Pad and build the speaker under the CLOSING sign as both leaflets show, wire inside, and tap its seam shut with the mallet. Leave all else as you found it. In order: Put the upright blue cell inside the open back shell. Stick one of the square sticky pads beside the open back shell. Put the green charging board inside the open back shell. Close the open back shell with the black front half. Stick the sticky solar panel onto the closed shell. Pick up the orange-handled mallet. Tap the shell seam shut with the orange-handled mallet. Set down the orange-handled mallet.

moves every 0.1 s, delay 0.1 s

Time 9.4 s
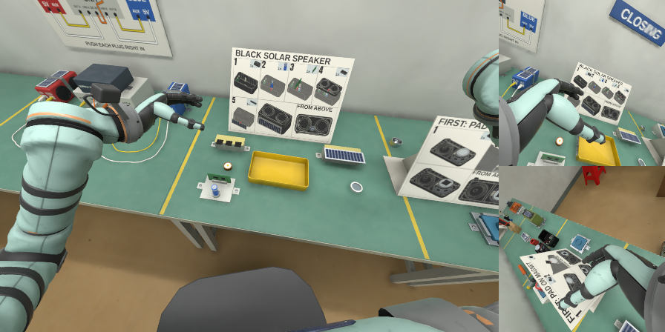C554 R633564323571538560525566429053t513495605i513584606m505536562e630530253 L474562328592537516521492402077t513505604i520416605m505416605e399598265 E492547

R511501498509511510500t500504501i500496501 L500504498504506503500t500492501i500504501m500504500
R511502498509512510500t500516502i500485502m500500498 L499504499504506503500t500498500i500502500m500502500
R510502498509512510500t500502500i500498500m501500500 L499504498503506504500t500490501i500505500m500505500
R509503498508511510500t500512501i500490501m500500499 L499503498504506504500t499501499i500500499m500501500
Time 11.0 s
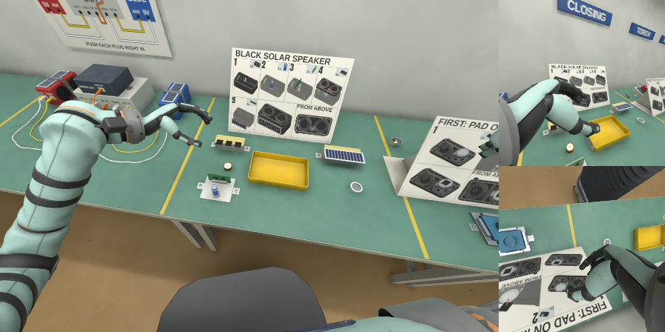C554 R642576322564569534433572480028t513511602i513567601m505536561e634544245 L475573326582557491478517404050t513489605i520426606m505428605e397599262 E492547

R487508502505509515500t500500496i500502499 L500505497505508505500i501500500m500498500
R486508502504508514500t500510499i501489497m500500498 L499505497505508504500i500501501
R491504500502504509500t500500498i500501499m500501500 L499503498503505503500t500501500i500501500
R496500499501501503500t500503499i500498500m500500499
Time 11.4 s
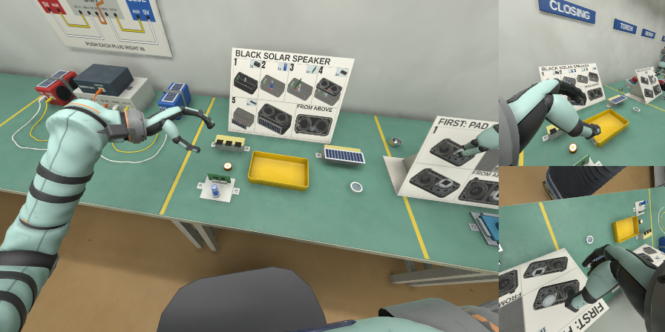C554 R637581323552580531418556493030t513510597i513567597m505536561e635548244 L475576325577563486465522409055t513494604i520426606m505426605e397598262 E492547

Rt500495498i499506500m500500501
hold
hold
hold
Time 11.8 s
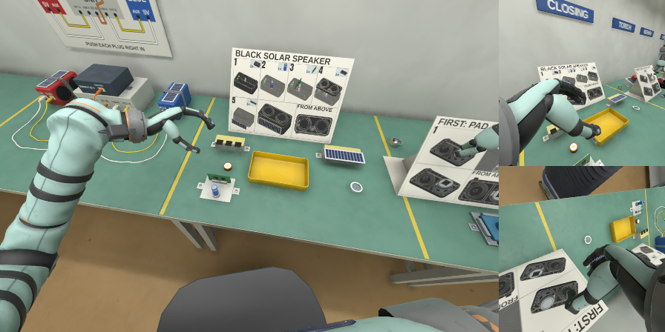C554 R636581323551580532417555494036t513506595i513573597m505536562e635549243 L475576325576563486465522409056t513495604i520427605m505426605e397598263 E492547

R499497498 L499498498
L498498498
R499497498 L498498498
hold
hold
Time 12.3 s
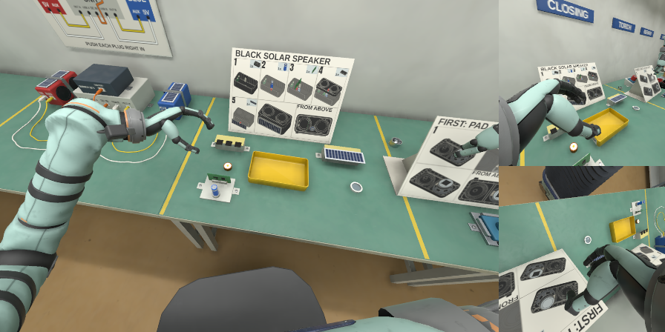C554 R636581323551580532417555494037t513505595i512573596m505536562e635548243 L474576325576563486465522409056t513495604i520427605m505426605e397597263 E492547

R489503501501504506500t500501498i500499498e500505503 L499502498503505502500t500499500i500501500m500502500
R479508504502507513500t500505500i501495500m500500499 L500506498505509504500t500497500i500503500m500503500
R474510506502507516500t500502498i500499498m500500501 L500507498506510505500t500494500i500504500
R471510506502507517500t500504500i500496499m500500499 L500507497506510506500t501483499i499509500m500507499
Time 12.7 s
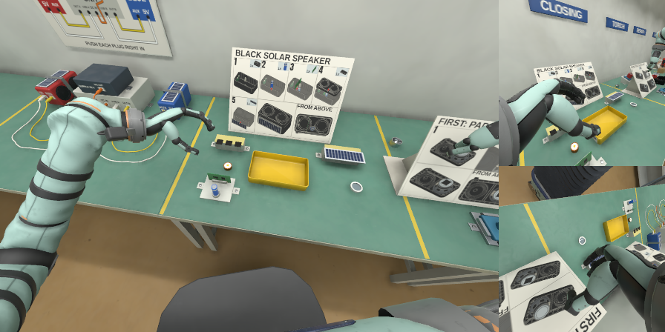C554 R632583324545584530412547499035t513507594i513571595m505536562e635550244 L474578325573566483458524413054t513494604i520428605m505428605e397597263 E492547

R466510507501507517500t501514499i502486497m500500498 L500507496507511506500t500497500i500502500m500502500e505498506
R461509508499506517500t500502497i500498497m500501500 L500507497507512507500t501486498i500508500m500508499e505499506
R457509510498505517500i500501497m500500501 L500508497507512507500t499504500i501500500m500501500
R454509511498505516500t500497497i499504498 L500508497507511506500t499503500i500501500m500502500
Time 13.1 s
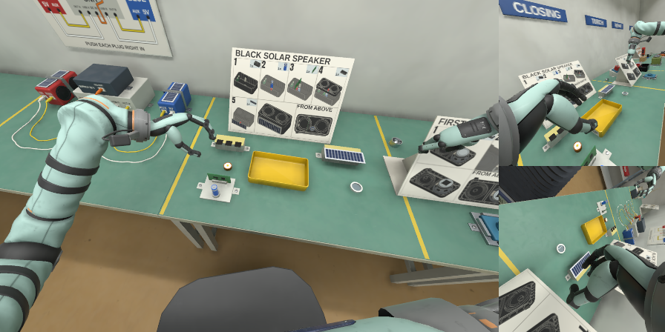C554 R616588328526593526403524509021t513516593i514562593m505537561e634553246 L474582324563575479441528424038t513483604i520434605m505433605e398596266 E492547

R453508511498504515500 L500508497507511506500
R452506511497503514500t500502499i500498500 L500508497506511506500t500501500i500501500m500502500
R451505512496502513500t500502500i501497500 L500507496506511506500t501494500i500503500
R450505512496501511500t500509499i501491498m500500498 L500507496506511506500t500499500i500502500
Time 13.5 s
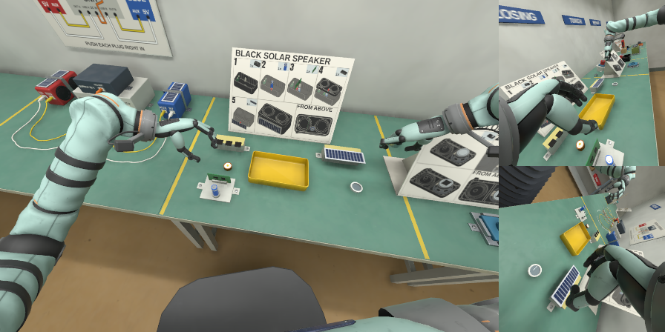C554 R596593333506598520401503515026t513513590i513566591m505537562e633555253 L475587323551583477426528438038t512486604i520435605m505435605e399595268 E492547

R450505512496501510500t500502500i500499500m500500501 L500507497506510506500t500492500i500504500m500504500
R450504512496501509500t501507499i501493498m500500499 L500507497506510506500t501481495i499510498m500510497
R450504512496500508500t500497500i500501501m500500501 L500506497506510505500t500501500i500500501m500500501
R450504512496500507500t500499500i500498500 L500506496506510505500t500506501i500499501m500499501
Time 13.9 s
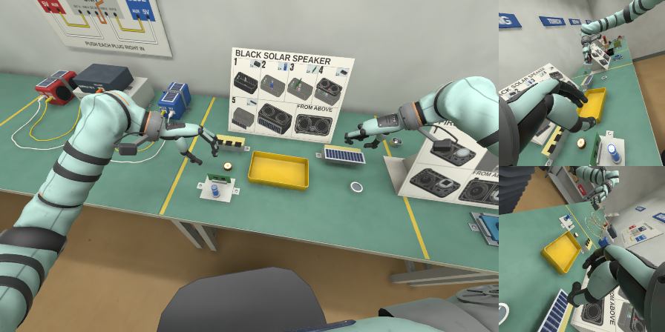C554 R574596338492599513402490517018t513518590i514560590m505537562e629560265 L475591322540589477415526454023t513476603i520441605m505440604e400593270 E492547

R450504512496500505500t500498501i499503502 L500507496506510506500
R449503512496499504500 L500507497506510506500
R449504513496499503500 L500507497506509505500
R450505513496500502500 L500507496506509505500
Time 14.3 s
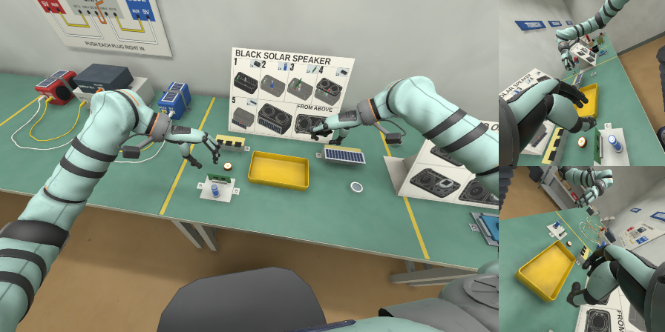C554 R552598344485599505403484517019t514517591i514561592m505537562e620568280 L475594321528594480407522470030t513482604i520440606m505439605e401592273 E492547

R450505513497500501500 L501506496506510505500e507500505
R450505514498499500500 L501506496506510506500
R450506515499499498500 L500507496506510506500
R451507516499500497500 L500508496506510506500
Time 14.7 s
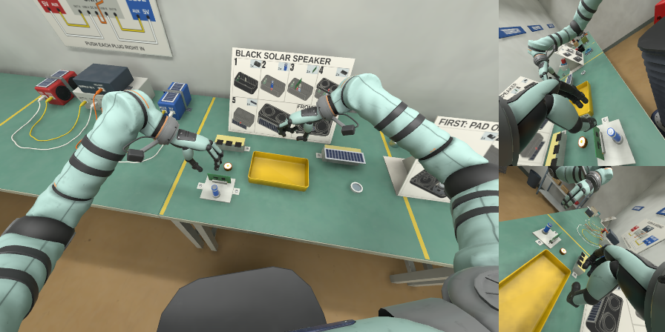C554 R530602350484599498403484517019t514517591i514561592m505537562e606574294 L475598320518597486402516486030t513482604i520440606m505439605e403592274 E492547

R451509517500500497500 L500508496506510505500
R452510517501500496500 L500507497506510505500
R453511519502500495500 L501507497506510506500
R456513520503500494500 L501507496506509505500
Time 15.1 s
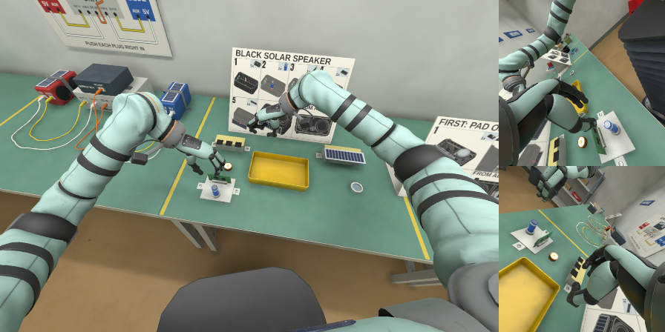C554 R509606358489599496402490517019t514517591i514561592m505537562e587575306 L475603319508599493400508503030t513482604i520440606m505439605e405591276 E492547

R463516517504500495500 L501511496505508504500
R472519512504501496500 L501516497503506503500
R485521506 L500519498502503502500e507513494
R495519501 L500519498
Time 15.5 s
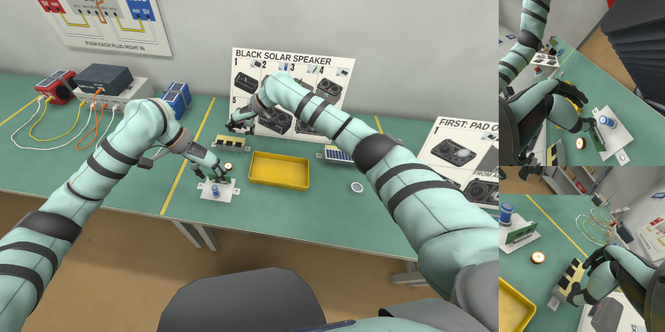C554 R493614366497600499401497516019t514517591i514561592m505537562e568575312 L475608318501600499401501516030t513482604i520440606m505439605e407592276 E492547

R499514499501500500500 L501514499
R500507499 L501507499
R500503499 L500503499
L500500499
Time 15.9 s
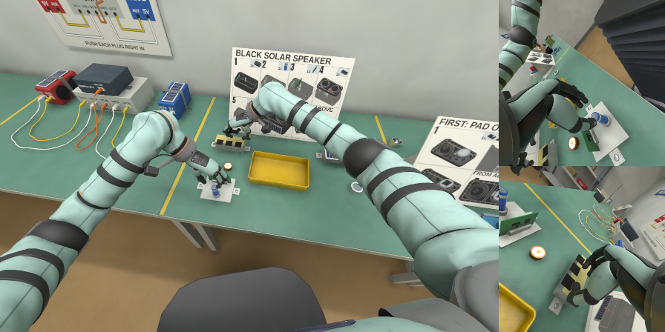C554 R491621367497600500401497517019t514517591i514561592m505537562e565578311 L475615318500600500401500516030t513482604i520440606m505439605e408597273 E492547

hold
hold
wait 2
R501498498 L501498499
hold
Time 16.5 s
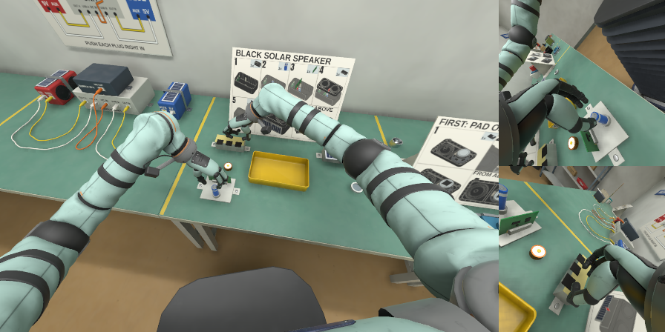C554 R491621367497600500401497517019t514517591i514561592m505537562e565578311 L475616318500600500401500516030t513482604i520440606m505439605e408597273 E492547

R501498499 L501498499
hold
hold
R501502500 L500503500
R501506501 L501507501
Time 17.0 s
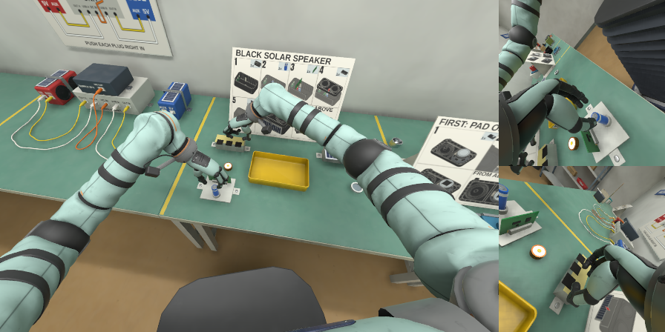C554 R492621367497600500401497517019t514517591i514561592m505537562e565578311 L475616318500600500401500516030t513482604i520440606m505439605e409597273 E492547

R501508501500499500500 L501511502
R501509502 L501513502
R501509501 L501512501
R500506500 L501510500t500497500i500504500m500503500
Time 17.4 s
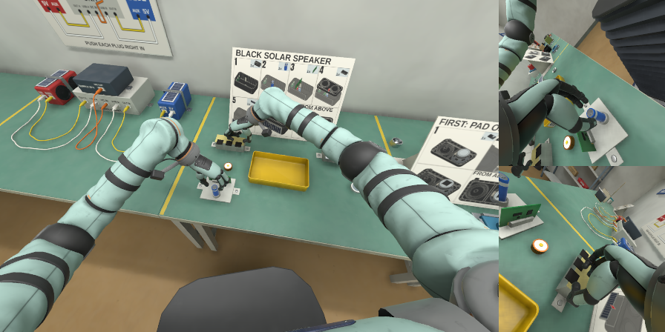C554 R492626368497600500401497516019t514517591i514561592m505537562e563580310 L476621319500600500401500516030t513482604i520440606m505439605e410599272 E492547

R500504499 L500509499t500495500i500506500m500505500
R500503499 L500507499t500495500i500506500
L500503499t500496500i500507500m500505500
R501500499 Lt500496500i500507499m500505500
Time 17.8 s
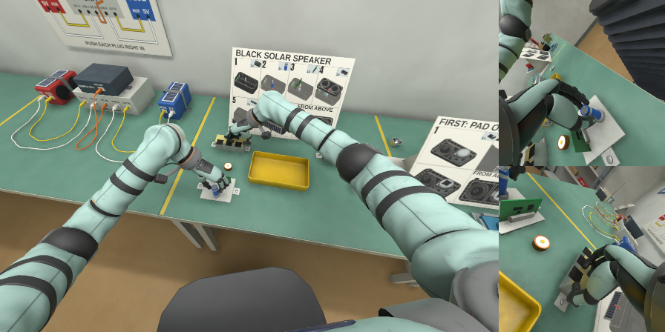C554 R492629368497600500401497516019t514517591i514561592m505537562e562581310 L476625319500600500401500516020t513477604i520446606m505444605e412601270 E492547

Lt500496500i500507499m500505500
Lt500501500i500503500m500505500
Li500501500m500505500
Ri500500499 Lm500505500
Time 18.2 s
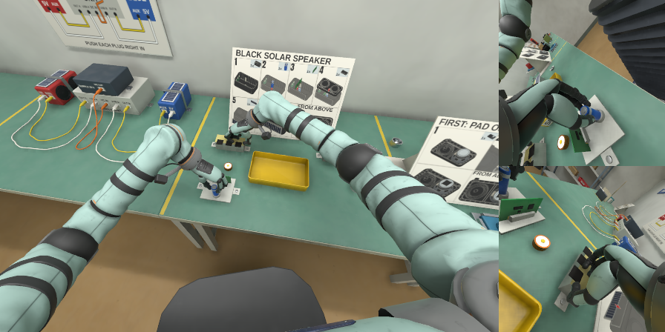C554 R492629368497600500401497516019t514517591i514561592m505537562e562581310 L476626319500600500401500516014t513477605i520450606m505450605e412601270 E492547

Lt500497499i500502499m500500499
Lt500492499i499504499m500501499
Lt501488497i499506498m500502498
Lt501492499i499504499
